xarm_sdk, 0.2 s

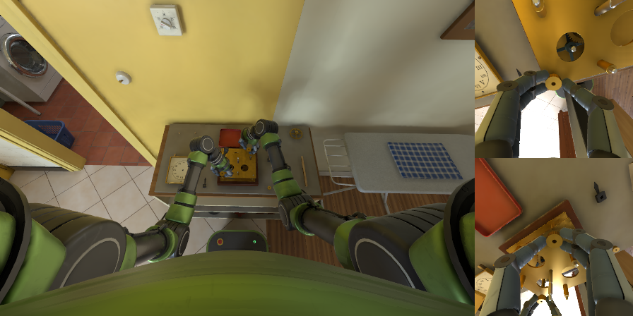R 574 -59 119, -1 -1 -100, -49 -87 1, 19, tips 0 -19 145, 12 18 147, -12 16 147. L 436 75 117, 1 0 -100, -41 -91 0, 20, tips 0 20 146, 12 -16 147, -12 -17 146. Base. Head 0 63. Camera 97 0 953, 45 0 -89, 0 -100 0
right.set_servo_cartesian([573.7, -58.9, 119.4, 179.3, 0.4, -29.2])
right.set_gripper_position(129)
right.move_thumb(0.0, -19.3, 145.2)
right.move_index(11.5, 17.6, 146.6)
right.move_middle(-11.5, 16.1, 146.6)
left.set_servo_cartesian([436.1, 75.3, 117.3, -179.7, -0.4, -24.1])
left.set_gripper_position(134)
left.move_thumb(0.0, 20.4, 145.5)
left.move_index(11.5, -16.1, 146.9)
left.move_middle(-11.5, -16.9, 146.4)
base.move(0.0, 0.0, 0.0)
head.move(0.0, 63.0)

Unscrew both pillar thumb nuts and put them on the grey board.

right.set_servo_cartesian([573.7, -57.6, 119.8, 179.7, 0.2, -31.9])
right.set_gripper_position(25)
right.move_thumb(0.0, -15.8, 143.7)
right.move_index(11.5, 14.1, 145.1)
right.move_middle(-11.5, 13.7, 145.1)
left.set_servo_cartesian([435.4, 74.4, 117.5, -179.9, 0.2, -26.8])
left.set_gripper_position(28)
left.move_thumb(0.0, 17.5, 145.2)
left.move_index(11.5, -12.9, 145.9)
left.move_middle(-11.5, -15.2, 146.3)
base.move(0.1, 0.1, 0.0)
